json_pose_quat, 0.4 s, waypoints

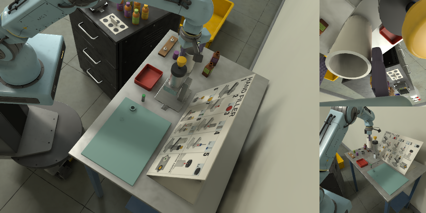R 669 -20 1034, 0 1 -100, -90 -43 0, 67. Base. Camera 480 -621 1689, 13 50 -86, 99 -2 14
{"arm": {"position": [0.669, -0.020, 1.034], "rotation": [0.003, -0.846, 0.534, 0.002], "gripper": 0.067}, "base": [0.000, 0.000, 0.000]}

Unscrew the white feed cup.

{"arm": {"position": [0.668, 0.005, 1.034], "rotation": [0.002, -0.561, 0.828, 0.004]}}
